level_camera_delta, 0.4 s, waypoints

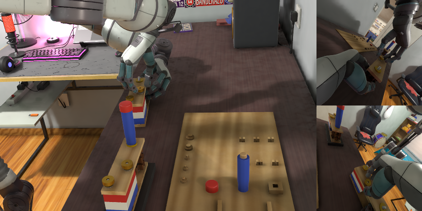R -112 519 1163, -2 100 2, -84 0 -54, 34, tips 21 31 153, 34 84 154, 9 85 154. L -115 591 1266, -68 38 -63, -68 -1 73, 38, tips 21 -28 153, 30 -85 154, 6 -88 155. Base. Camera 634, -4 46 89, 100 10 0

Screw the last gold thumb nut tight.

R501504499498493499500t500499500m500500500 L500500500500500500485t500489498i500507499m500504499 B500500500
